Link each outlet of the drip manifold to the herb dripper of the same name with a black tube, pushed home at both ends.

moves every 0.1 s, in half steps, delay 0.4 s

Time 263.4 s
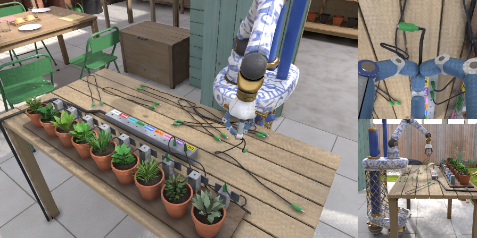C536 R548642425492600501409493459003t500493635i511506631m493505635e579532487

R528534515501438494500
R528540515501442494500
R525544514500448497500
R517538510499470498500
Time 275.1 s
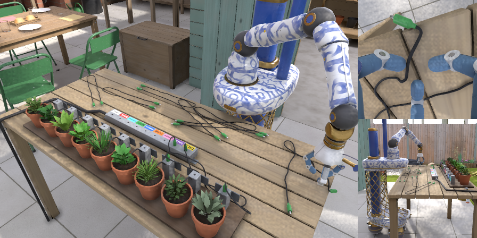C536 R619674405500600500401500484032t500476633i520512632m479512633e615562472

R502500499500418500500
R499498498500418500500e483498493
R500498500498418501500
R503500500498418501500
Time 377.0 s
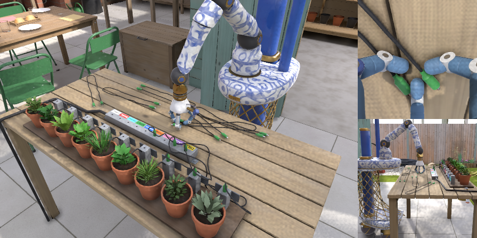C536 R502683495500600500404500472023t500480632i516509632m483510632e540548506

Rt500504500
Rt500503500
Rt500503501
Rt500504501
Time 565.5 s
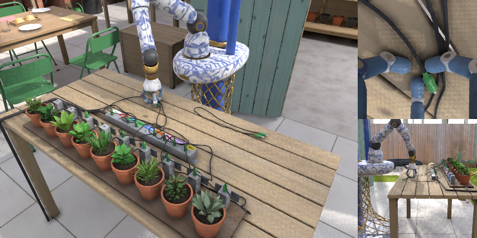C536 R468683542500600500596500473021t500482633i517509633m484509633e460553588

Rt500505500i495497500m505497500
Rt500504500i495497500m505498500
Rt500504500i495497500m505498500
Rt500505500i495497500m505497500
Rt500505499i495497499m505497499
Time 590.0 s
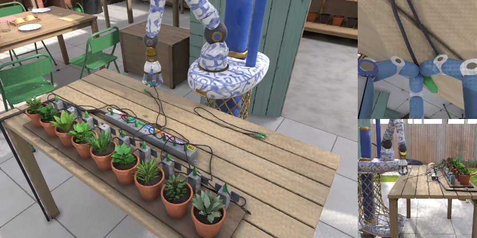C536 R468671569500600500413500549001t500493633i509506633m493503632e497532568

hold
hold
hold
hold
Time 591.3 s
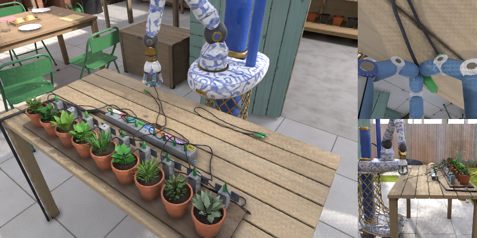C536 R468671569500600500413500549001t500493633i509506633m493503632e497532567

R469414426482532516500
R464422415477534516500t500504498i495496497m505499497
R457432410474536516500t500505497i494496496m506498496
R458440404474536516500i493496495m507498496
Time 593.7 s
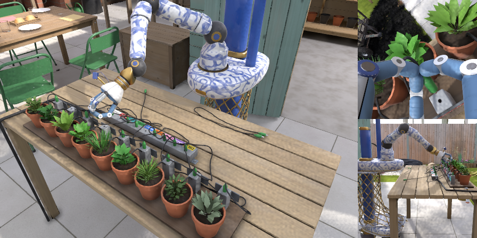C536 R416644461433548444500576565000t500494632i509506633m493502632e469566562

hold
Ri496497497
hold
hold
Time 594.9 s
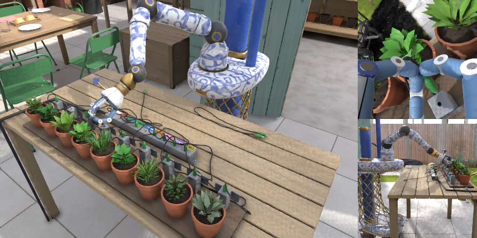C536 R416647460432547444500576565001t500493633i510506633m493503632e467570561

hold
hold
hold
hold
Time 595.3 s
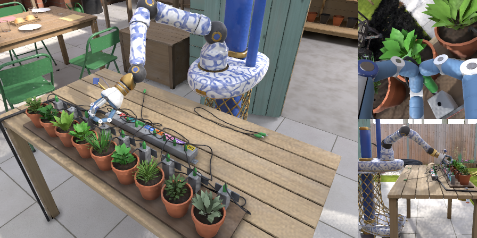C536 R416647460432547444500576565001t500493633i510506633m493503632e467570561

hold
hold
hold
hold
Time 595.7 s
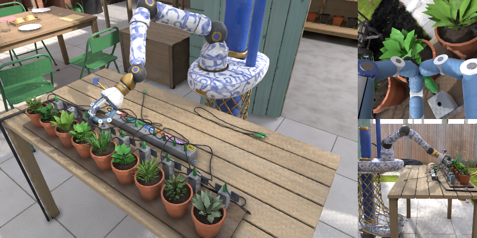C536 R416647460432547444500576565001t500493633i510506633m493503632e467570561

hold
hold
hold
hold
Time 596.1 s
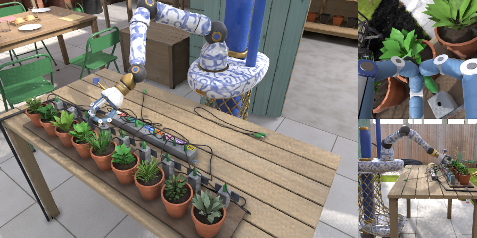C536 R416647460432547444500576565001t500493633i510506633m493503632e467570561

hold
hold
hold
hold
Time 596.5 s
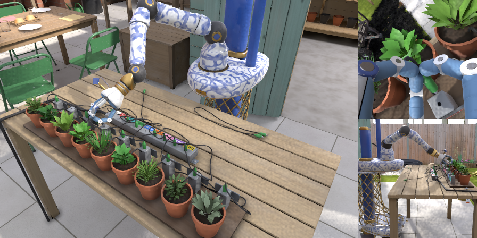C536 R416647460432547444500576565001t500493633i510506633m493503632e467570561

hold
hold
hold
R501500502
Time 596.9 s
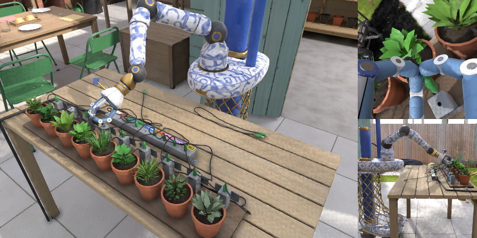C536 R416647460432547444500576565001t500493633i510506633m493503632e467570561

R505500504
R508502504
R511504505
R511504505
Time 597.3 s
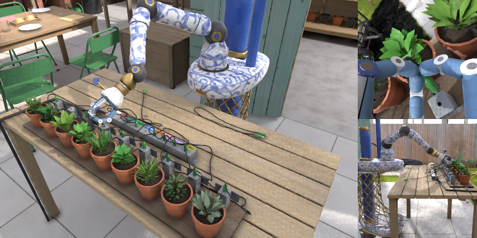C536 R416647460432547444500576565001t500493633i510506633m493503632e467570561

R509504506
R506506505
R505508504
R506508501
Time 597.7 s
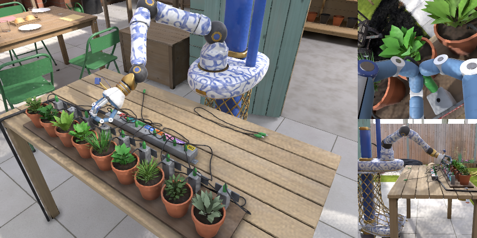C536 R418648461432547444500576565001t500493633i510506633m493503632e467570562

R504508499
R502508499
R500508497
R500508497
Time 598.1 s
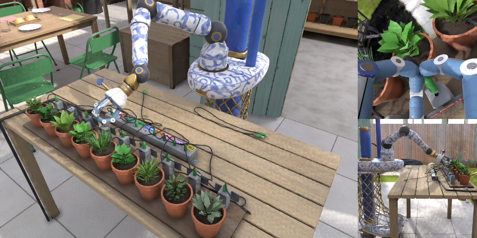C536 R419649462432547444500576565001t500493633i510506633m493503632e467571562

R500508497
R500508497
R500508497
R502508499t500504498i495497497
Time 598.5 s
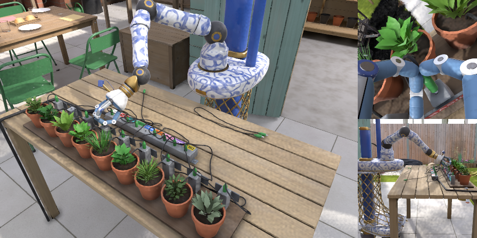C536 R420651462432547444500576565001t500493633i510506633m493503632e466573562

R501498502t500505497i494497496m506499497
hold
hold
hold
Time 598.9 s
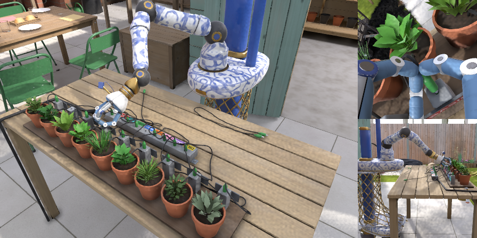C536 R420653461432547444499576565002t500493633i510505633m493502632e466574561

hold
hold
R500502503t500503498i495498497m504500498
hold
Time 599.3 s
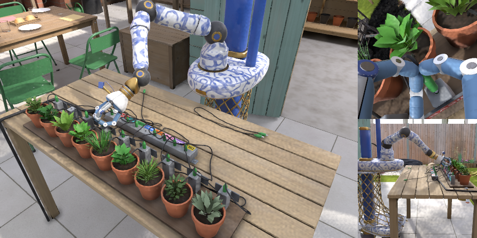C536 R420652461432547444500576565001t500493633i510505633m493502632e466573561

R501502502m504499498
Rt500504497i494497496m505499497
Ri493497496
Rt500505497i492496495m506498496
R502502499502500499500m507498496
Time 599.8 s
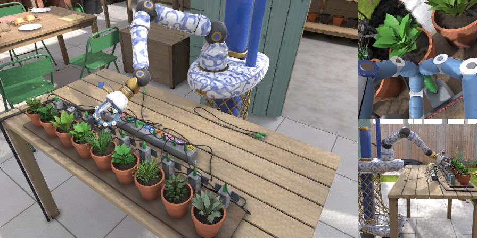C536 R420652461432547444500576565001t500493633i510505633m493502632e466573562

R503504500509498491500i493497495m506498496
R503504505516498481500i494497496m505499497
R505500506520498476500t500504497i494498496
R506500505521498475500i495498497m504500498
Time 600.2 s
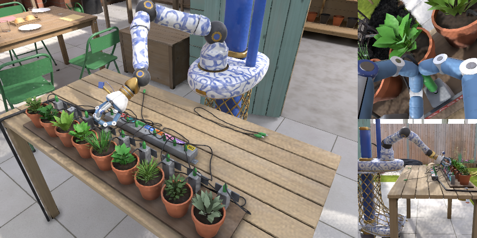C536 R420652461432547444500576565001t500493633i510505633m493502632e466573562

R507502503524496475500t500504498
R507502503523494476500t500504498i495499497e548444446
R505498504520494476500e535464460
R501498504521494478500
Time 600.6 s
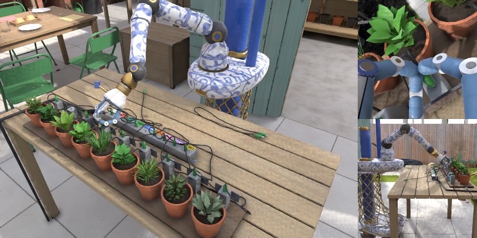C536 R421653463442564450510566574002t500493633i511504633m493502632e472562556

R503500500522492479500
R506502501523490476500t500503498i495500497
R506504505524488475500
R506506505524488478500
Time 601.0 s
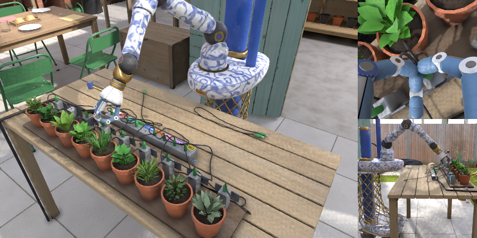C536 R422653463455579458516553583002t500493633i511503633m493503633e478554548

R505508504525486480500m504500498
R501508502525486480500
R498510501525484480500
R500512503526484481500
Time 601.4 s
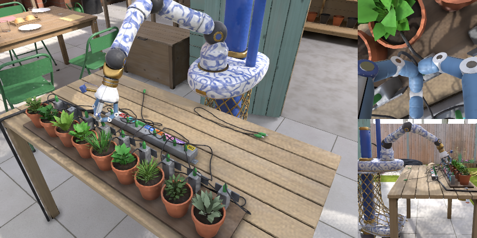C536 R423653464472591470516536592002t500493633i511503632m493502632e474561550

R501514502529482482500
R501514502528482485500i494501499
R500514503517490490500
hold
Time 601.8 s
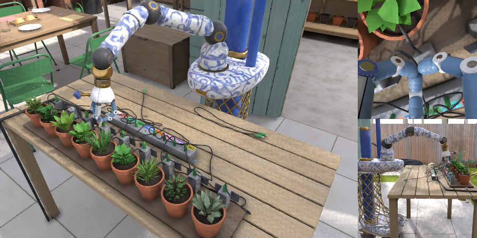C536 R424654465491599486508515599002t500493633i512503632m492502632e471573541

hold
hold
R499512508t500504498i492500499m506501498
R499514513t500509494i486496493m512497492
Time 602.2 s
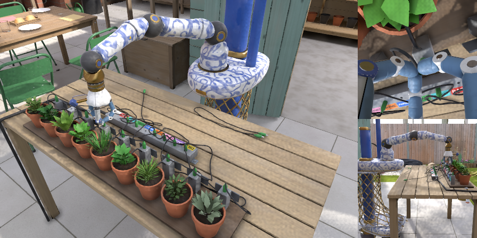C536 R425655464500600497499503600002t500493632i512502631m492501632e473581531

R499518513i485496492m513496491
R500520507t500509494m514497491
R500524503t500509494i485495492m514497490
R500526503t500510494i484494492m515496490
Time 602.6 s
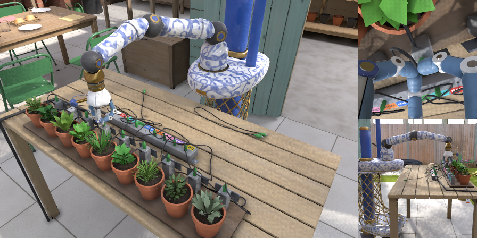C536 R425655465499600498499502600001t500494632i511502631m492500631e473580532

R498528504t500510493i484494491m516496489
R498532504t500511493i483494491
Ri482493490m517495488
Rm518495488
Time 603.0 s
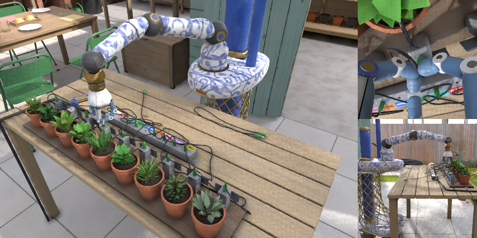C536 R425655466499600497500503600000t500495631i511503630m492500631e472580532

Rt500512492i482493489m519495487
Ri481492488m519494486
Rt500512491m518493486
R501518504t500505495i488496493m511497491
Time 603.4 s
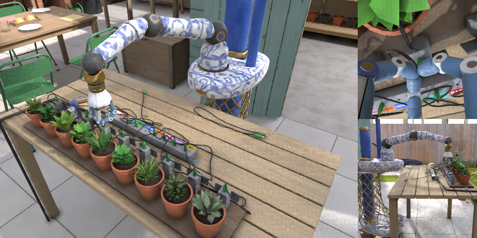C536 R425657466499600497500503600000t500495631i510503629m492500631e472581532

R501510504t500492500i500503500m498504499
R501504504t500483502i509509503m488510502
R500498503t500481504i512510504m487511503
R497494502t500486502i511510504m488512503
R498490501t500495500i505504502m495506501
R501488502t500500499
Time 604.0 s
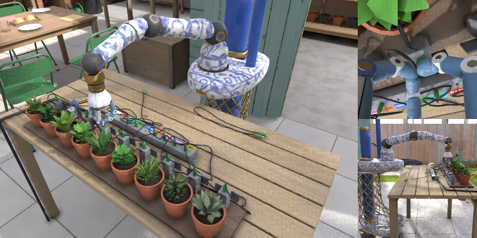C536 R425657466500600498500502600008t500488631i512504629m489501629e472581532

R502486503i499500500
R504480509t500501500
R509472516
R515464521501498502500
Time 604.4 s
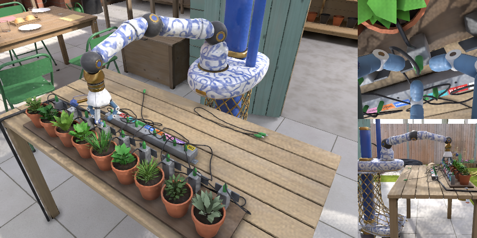C536 R425655466500600498500502600034t500475633i522512633m479512632e472580533

R523458528501496502500
R541452554502488499500
R562454583502478499500
R575474601502474499500
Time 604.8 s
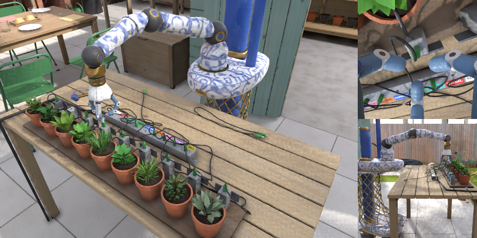C536 R426650469499600498500502600033t500476632i521512633m479512632e472576535

R580500605503472498500
R577526604503470498500
R575544601502470496500
R573560595502472496500
